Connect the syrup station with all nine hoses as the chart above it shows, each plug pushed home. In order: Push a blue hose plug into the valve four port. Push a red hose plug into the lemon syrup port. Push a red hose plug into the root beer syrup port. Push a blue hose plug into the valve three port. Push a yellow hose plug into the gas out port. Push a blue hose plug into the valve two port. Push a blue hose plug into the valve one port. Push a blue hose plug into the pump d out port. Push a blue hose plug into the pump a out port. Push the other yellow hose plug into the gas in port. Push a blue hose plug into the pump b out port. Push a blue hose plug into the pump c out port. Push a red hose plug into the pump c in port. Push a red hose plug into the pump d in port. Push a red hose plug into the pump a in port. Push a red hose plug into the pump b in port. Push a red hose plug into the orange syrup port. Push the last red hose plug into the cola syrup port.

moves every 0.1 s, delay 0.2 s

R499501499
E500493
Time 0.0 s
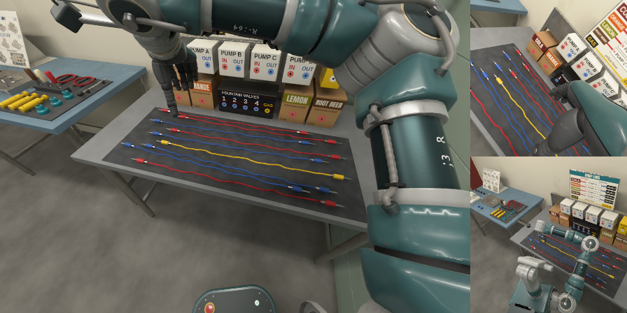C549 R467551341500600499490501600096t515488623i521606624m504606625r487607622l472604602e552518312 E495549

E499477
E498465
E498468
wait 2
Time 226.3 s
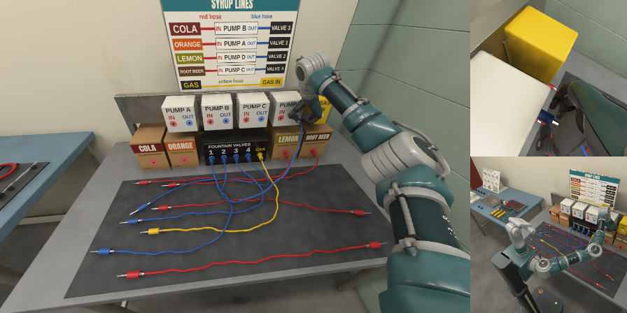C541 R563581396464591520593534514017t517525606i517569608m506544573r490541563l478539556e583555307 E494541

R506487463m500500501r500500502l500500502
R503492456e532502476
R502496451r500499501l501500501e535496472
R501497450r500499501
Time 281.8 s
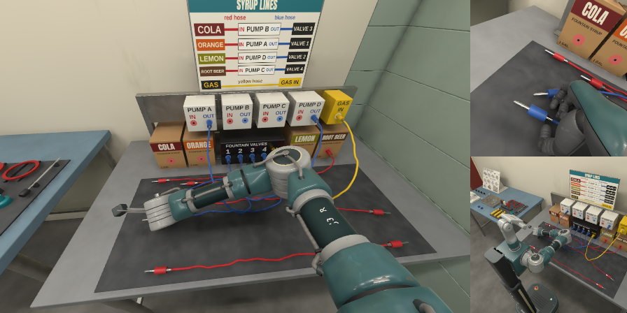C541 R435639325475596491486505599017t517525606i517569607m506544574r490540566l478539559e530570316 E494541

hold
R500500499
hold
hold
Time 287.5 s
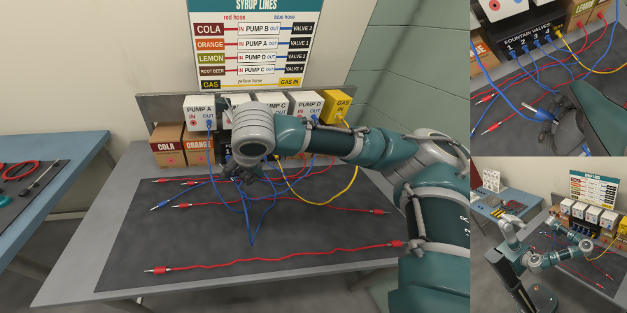C541 R500586329444583502569546556005t518533607i520560609m507546561r490544555l478542550e588552304 E494541

R518495527494518505500e506497495
R516496529494518505500e504498497
R515496531494518504500t501513493i499485491e502497499
R513497534495517504500t502516491i500483488e496500503
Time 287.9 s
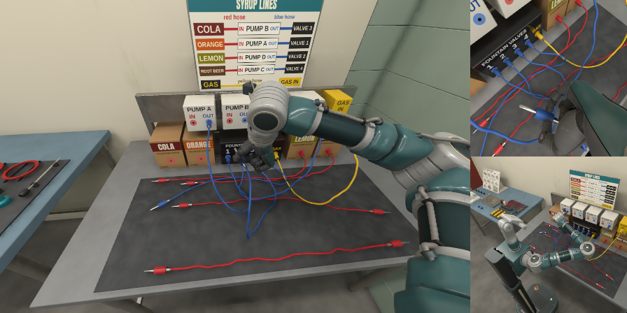C541 R508583341440579510577555532004t518533607i522559609m507545562r490544556l478542551e592551302 E494541

R511497540495516504500t502518490i500481487e493500505
R507500542496512503500t503520488i499479485
R502501541498507501500t504523486i503478483
R498501535t504524485i505477483
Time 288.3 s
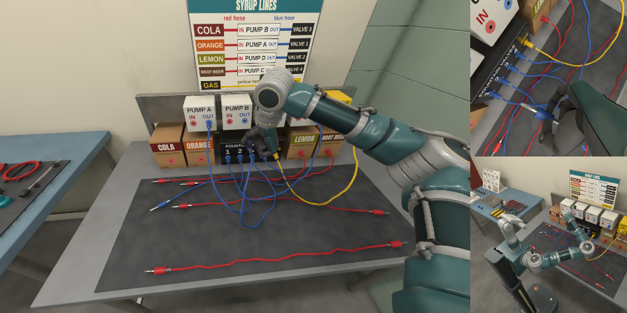C541 R513582360438577517579561508004t517533607i518559609m507545562r490544556l478542551e588551304 E494541

R497502527i505477482
R498502517
Rt503522486i505478484
R499500500t503518489i504482487m500501500r500500499l500500499
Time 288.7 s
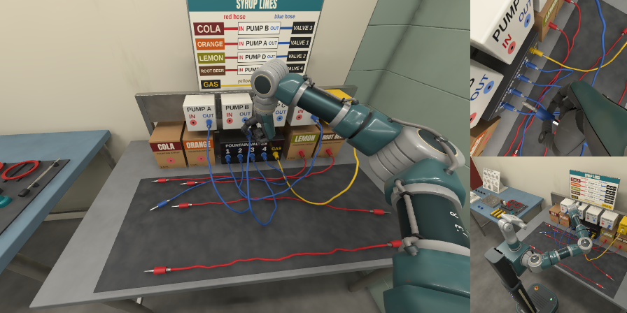C541 R512583371439577518579561507004t518533607i519559609m507545562r490544556l478542551e582551308 E494541

Rt502514493i503486491m500501499
R499500499t502511494i503488492
Rm500500501
Rl500500501
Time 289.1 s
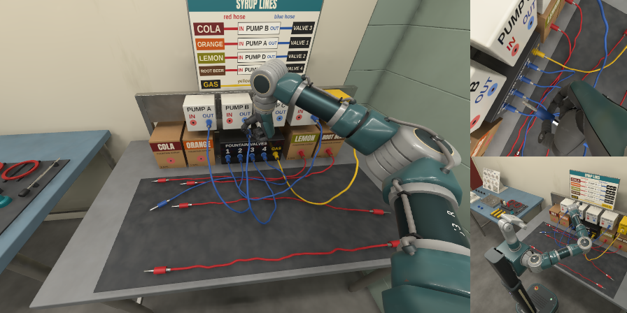C541 R512583371439577518579561507005t518532607i519559609m507546561r490543555l478542550e582551308 E494541

R498500499
hold
hold
hold
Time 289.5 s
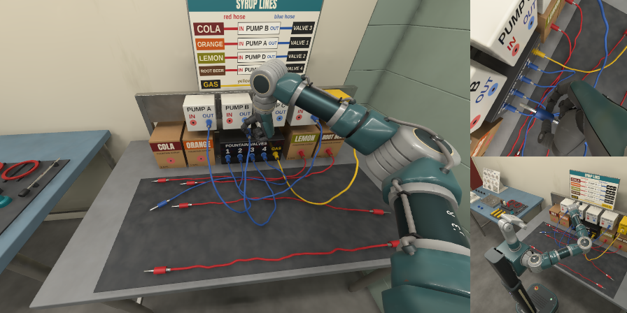C541 R512583371439577518579561507005t519532607i522559609m507545563r490543555l478542551e582551308 E494541

R498501512497500500500
R498503525495500500500
R497503528495500500500
R498502521t502514493i500485490r500500501
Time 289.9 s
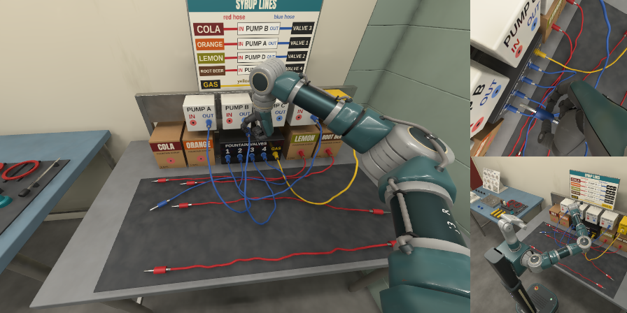C541 R511583378438578514579562504005t519532607i522559609m507545563r490543555l477542551e577551310 E494541

R498500511t502516491i500483488
Rt502517491
hold
hold
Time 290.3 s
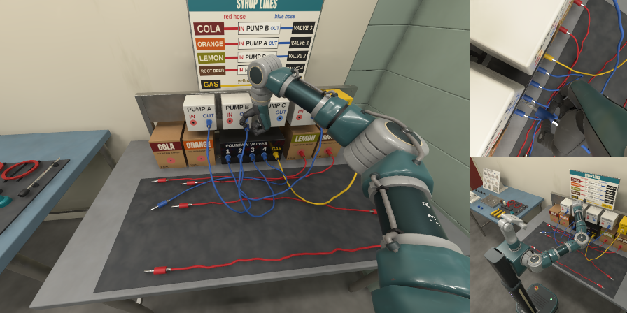C541 R511583382438578513578562504005t519532607i519559608m507545563r490543556l478542551e572550312 E494541

hold
hold
hold
R500500499505497500500
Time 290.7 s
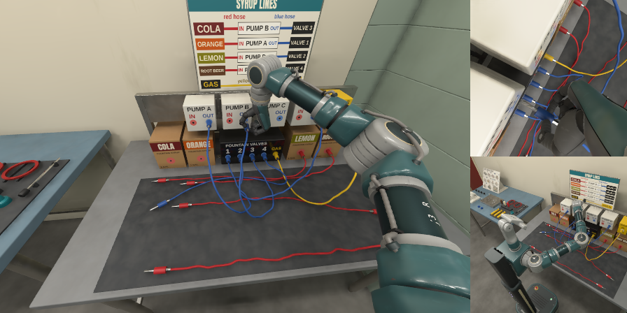C541 R511583382438578514579562504005t519532607i519559608m507545563r490543556l478542551e572550312 E494541

R500500500510494500500e513501495
R499500500508495500500
R499500499
hold
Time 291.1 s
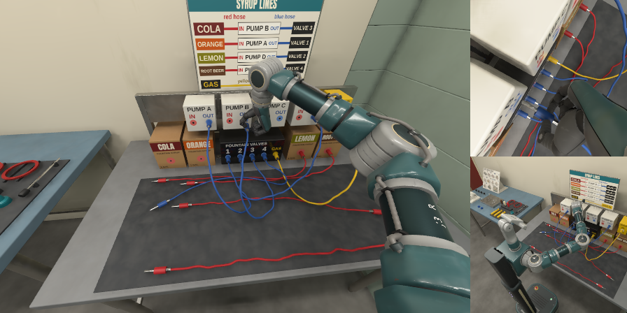C541 R511583383437576517578561514005t519532607i519559608m507545563r490543556l478542551e575551311 E494541

hold
hold
R499501500500500501500
R499501502
R499501503500500501500
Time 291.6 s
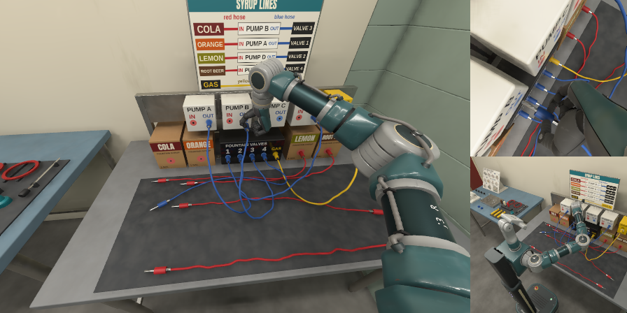C541 R511584383437576517578561514005t519532607i519559608m507545563r490543556l478542551e576551311 E494541

R498501503
R498501503
R498500504
R499500504
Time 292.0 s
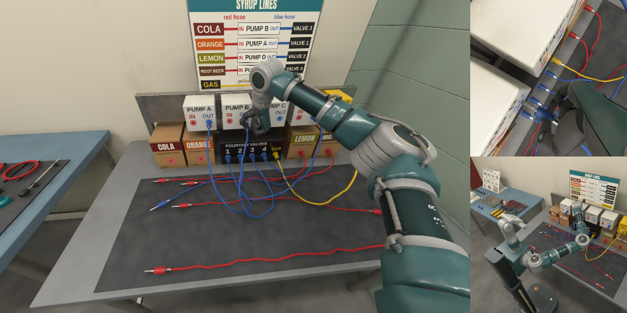C541 R511584385436575517577562514005t519532607i519559608m507545563r490543556l478542551e575551311 E494541

R499500505t502516492i503484490
R499500505t501511494i502488492r500500499
R499500504i502488493
R499500499t502514492i503486491
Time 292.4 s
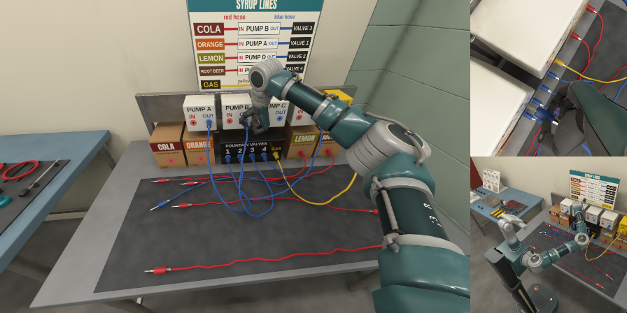C541 R511584387436575517577562514005t518532607i518559608m507545563r490543556l478542551e573551312 E494541

R499500498t502515492i503485490
hold
hold
hold
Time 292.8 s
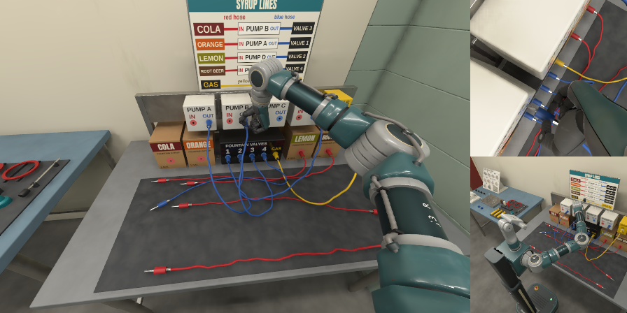C541 R511584387436575517577562514005t518532607i518559608m507545563r490543555l478542551e573551312 E494541

hold
R500500499
R500499500
R500499503
R499500506t502518490i504483488
R498500509t502520489i504481487
R498500510t503522487i505479485
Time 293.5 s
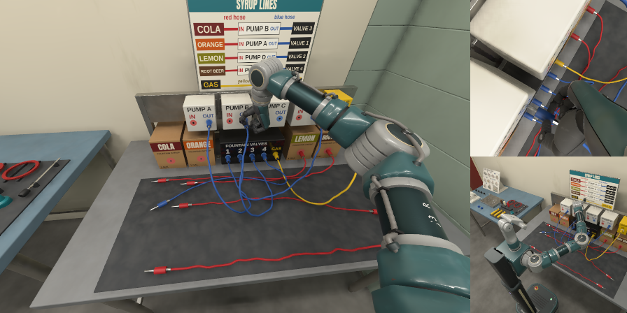C541 R511584387436575517577562514005t518532607i518559608m507545563r490543555l478542551e572551313 E494541

R498500510t503524485i505477483
R498500512
R498500513
R499500514
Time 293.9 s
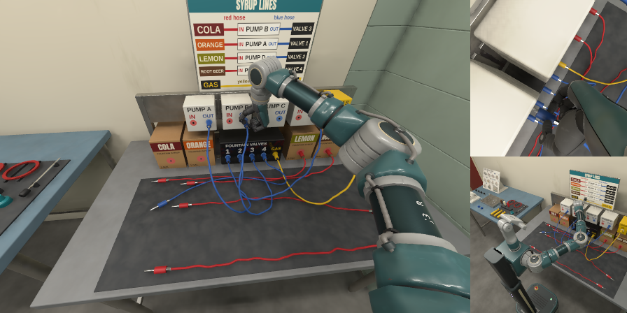C541 R510584391436575516577562514004t515533607i518559609m507545563r490543555l478542551e568551315 E494541

R499500513
hold
hold
hold
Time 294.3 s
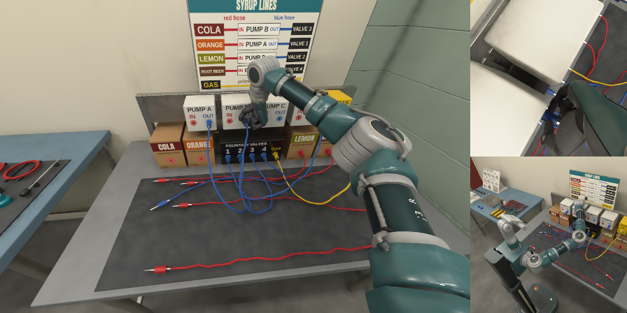C541 R510584394436575517577562514004t514533606i518559609m507545563r490543555l478542551e566550315 E494541

R500500499
R501500495
R501500495
R500500496
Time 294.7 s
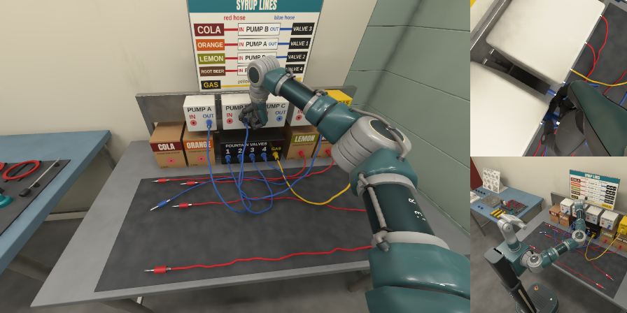C541 R510584393436575517577562514004t516533606i519559609m507545563r490543555l478542551e568550314 E494541

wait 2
R499500498
hold
Rt504523485
hold
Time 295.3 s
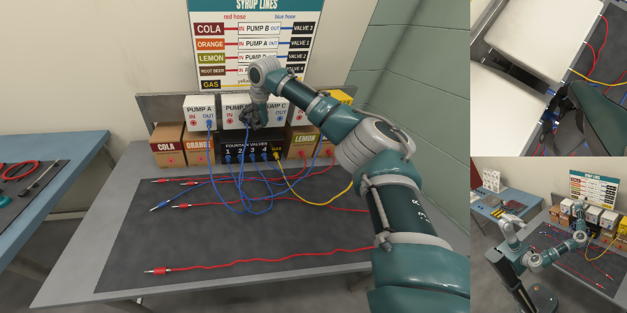C541 R510584392436575517577562514004t517533606i519559609m507545563r490543555l478542551e568550314 E494541

Rt503521487i504479485
Rt501510495i502489494
Rt500499500i500499500
Ri500501500
Rt500498500i499502500
Rt500498500i500502499
Rt499496499i499503499
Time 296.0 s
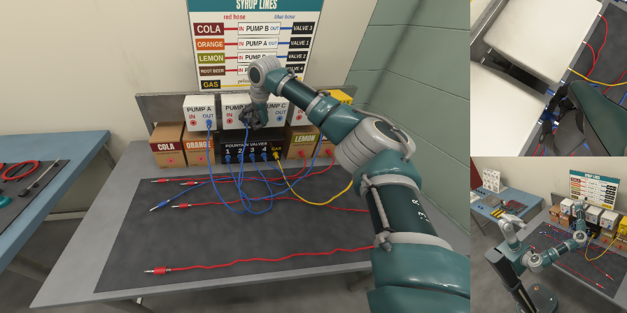C541 R510583392436575517577562514006t517532607i519561609m507545563r490543555l478542551e568550314 E494541

Rt500491500i499509499m500499505r500498504l501498503
Ri499507499m500498507r500499503l501497504
Rt500497500m500498507r500498507l501499504
Rt500501500m500500506r500499503l500499502
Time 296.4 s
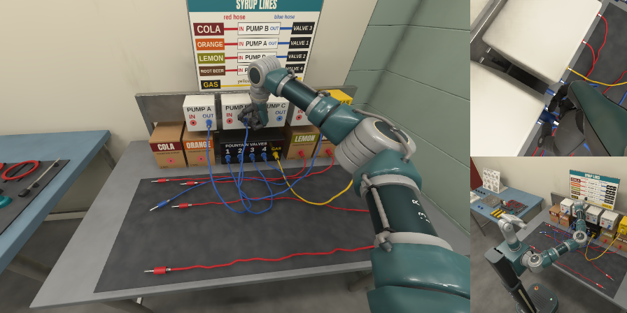C541 R510584392436575517577562514016t516525607i518567608m507545565r490542557l478541552e568551314 E494541

R504495494m500500505r500497504l500500502
R510490486r500498503
R512486474r500499503l501500502
R509487462
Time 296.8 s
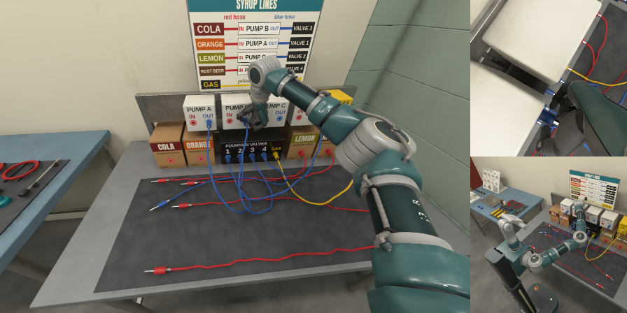C541 R511582391436575517577562514017t517524607i518569608m507543573r490540562l478540556e571550313 E494541

R503489452r500501501l500500502
R499494446r500501501l500500502e530500484
R493496444501497500500r500501501e526500485
R488496444502493499500e519498488
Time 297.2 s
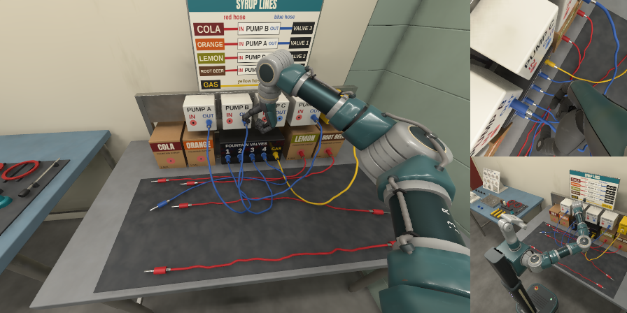C541 R515577372436575518577562514017t517524607i518569608m507543574r490540565l478540558e584550307 E494541

R481496451503488498500r500500501l500500501
R475496462505484497500
R472497473506482497500
R471497481506481497500
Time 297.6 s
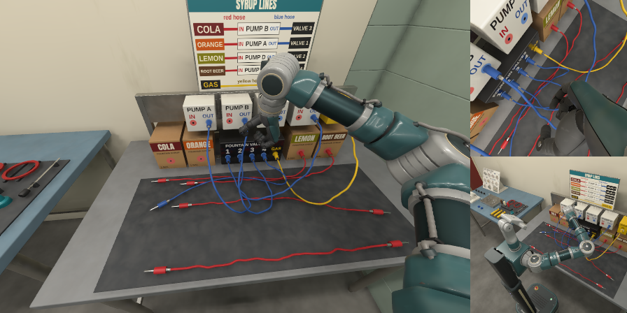C541 R509575353436576514576560526017t517524607i518569608m507543574r490540566l478539559e589550304 E494541

R472498487506481497500
R472499490506481497500
R472499492507482497500
R472499493507482497500
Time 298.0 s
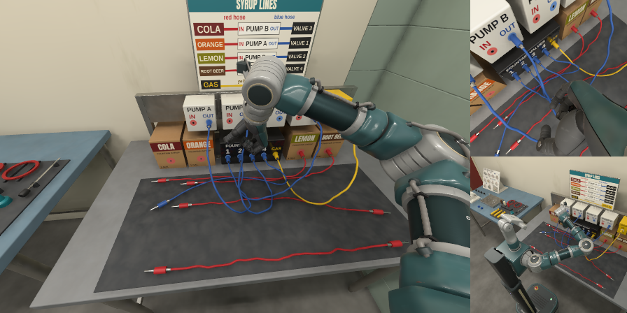C541 R498574346437578504568553551017t517524607i518569608m507543574r490540566l478539560e584549307 E494541

R472500494507482497500
R471500494507482498500
R471500495507482498500e484497507
R472500496507482497500e486495506
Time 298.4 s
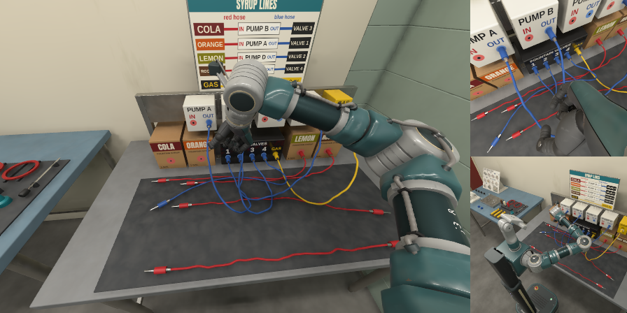C541 R487574343441580495553544572017t517524607i518569608m507543574r490540566l478539560e578549310 E494541

R472500496507482497500
R471500496507482497500
R471500497507482497500
R471501497507482498500
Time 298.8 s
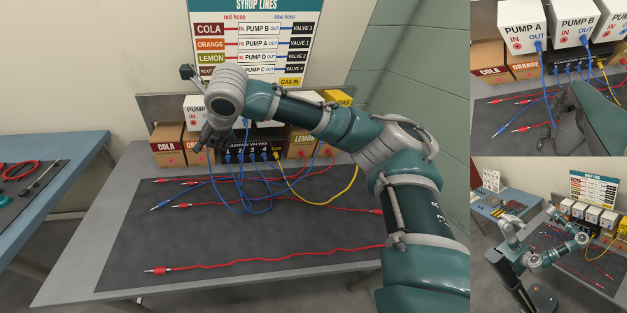C541 R474574341447584487531533589017t517524607i518569608m507543574r490540566l478539560e571548313 E494541

R472503497507483498500
R473504497507483497500
R473506497507482497500
R473509497507482497500
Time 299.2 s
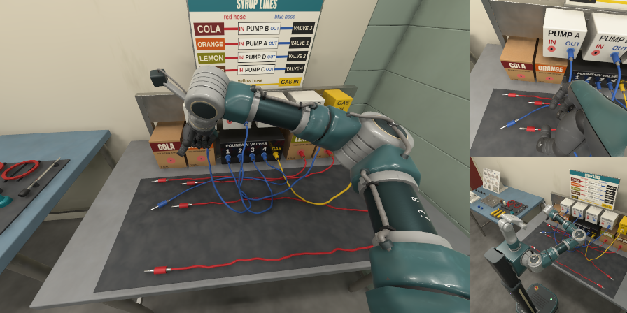C541 R463575341455587482507523597017t517524607i518569608m507543574r490540566l478539560e563548315 E494541

R475513498507482498500
R475516498507482498500e486505503
R477521499507482497500
R478525499507482497500
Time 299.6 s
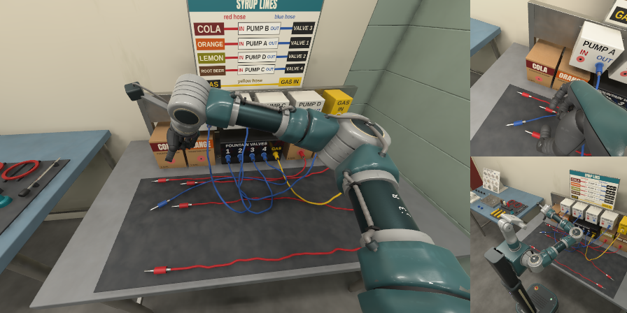C541 R452580340463591480481514597017t517524607i518569608m507543574r490540566l478539560e556550317 E494541

R481534500507483498500
R484543501507483498500
R488551502507484498500
R490555503506485498500e494525499
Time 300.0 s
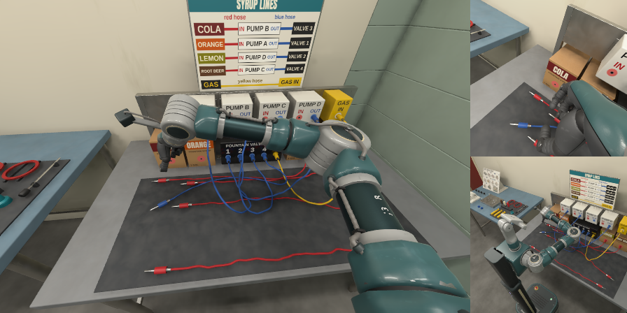C541 R445594340472594480457506590017t517524607i518569608m507543574r490540566l478539560e551558318 E494541

R493556503506486498500e495524498
R493555503505487498500e494526497
R495547501504491499500e495523497
R498536500502496499500e497517497
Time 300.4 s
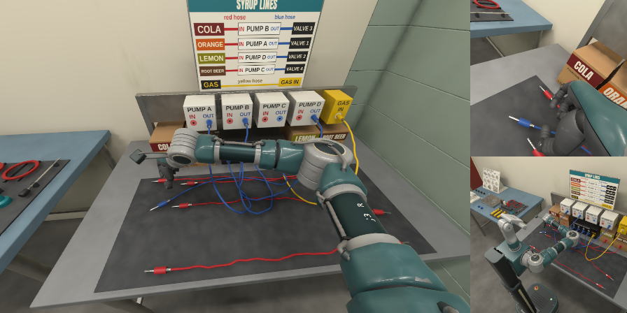C541 R442614342478596483441501581017t517524607i518569608m507543574r490540566l478539560e549569317 E494541

R500520499501499500500e499510498
Re500504499
R500502499
hold
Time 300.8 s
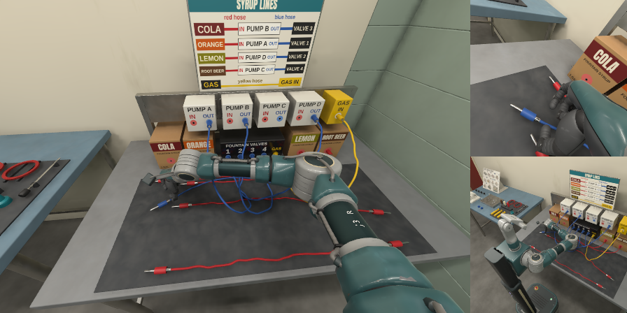C541 R441627342480597484436500577017t517524607i518569608m507543574r490540566l478539560e548574316 E494541

hold
hold
R487511497498503498500
R477523494496505497500
R479530493
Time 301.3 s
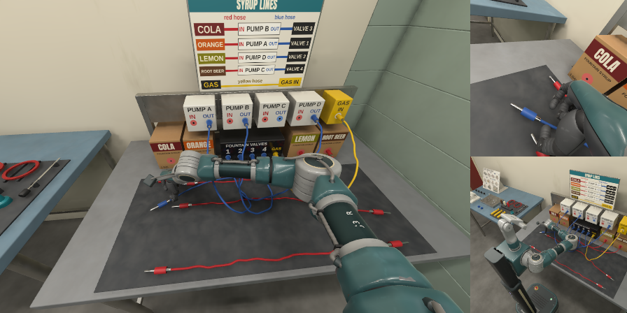C541 R439628342481597483437501578017t517524607i518569608m507543574r490540566l478539560e546575316 E494541

R490528497499502499500
R497517499
R499507499
hold
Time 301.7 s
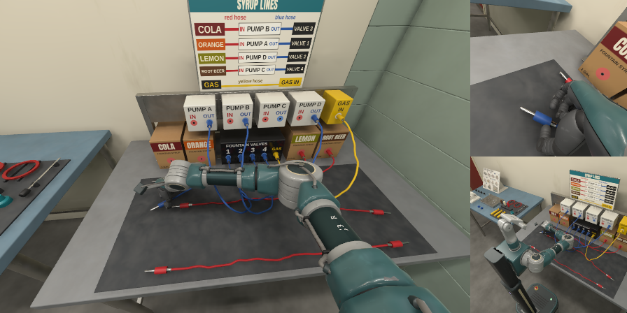C541 R434638340482596480440505580017t517524607i518569608m507543574r490540566l478539560e539580314 E494541

hold
hold
R500502499
R500503499
R500504499
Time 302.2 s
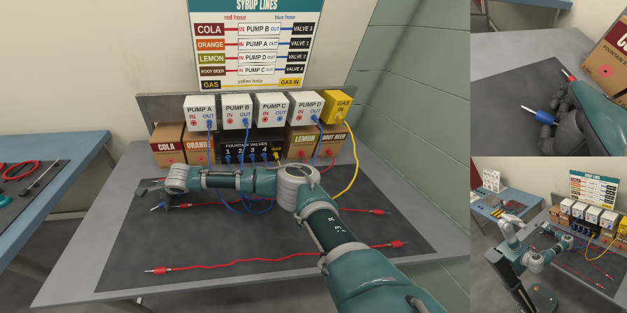C541 R434639340482596481440505580017t517524607i518569608m507543574r490540566l478539560e539581314 E494541

R500504499e498498501
R499505499
hold
hold
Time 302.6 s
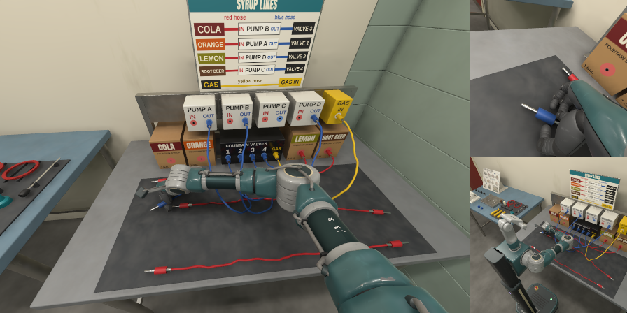C541 R434640340482597481440505580017t517524607i518569608m507543574r490540566l478539560e539580314 E494541

hold
R500500499
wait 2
R500499500
R500497500
hold
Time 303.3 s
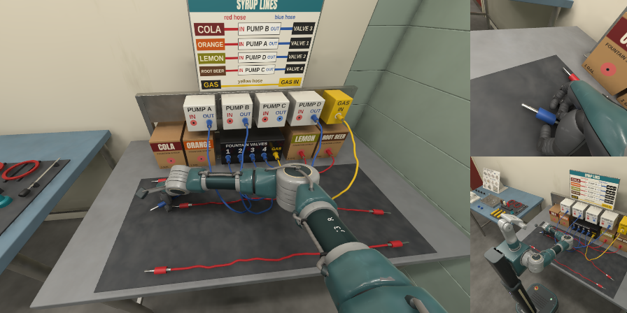C541 R434640340482596481440505580017t517524607i518569607m507543574r490540566l478539560e539580314 E494541

hold
hold
Rt501505499i500495500
hold
Rt501505500i500495500
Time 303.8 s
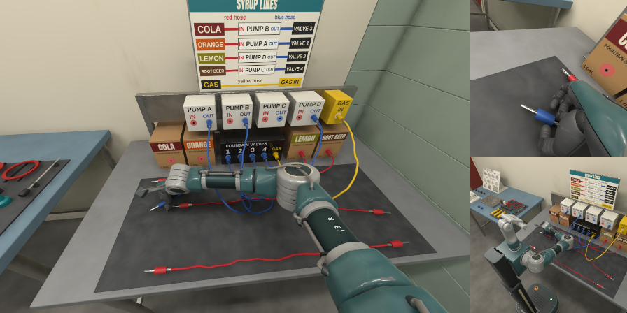C541 R434639340482596481440505580016t517525607i517568607m507543574r490540566l478539560e539580315 E494541

Ri500495500
Ri500495500
Rt500501500i501495500
Rt500501500i501495500
